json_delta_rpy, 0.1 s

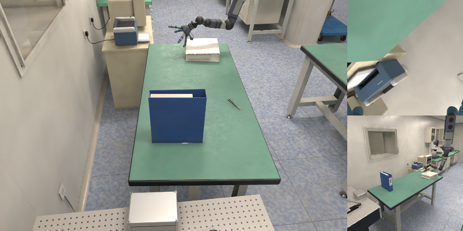R 459 -305 128, 69 -45 -57, 47 -32 82, 150, tips 0 -111 128, 114 0 129, 0 115 129, -114 0 129. Base. Camera 1885 1356 1049, -50 -59 -64, -76 65 0

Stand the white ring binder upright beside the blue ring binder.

{"arm": {"position": {"x": -19.7, "y": 12.3, "z": -0.7}, "rotation": {"roll": 0.3, "pitch": 0.3, "yaw": 0.1}}}
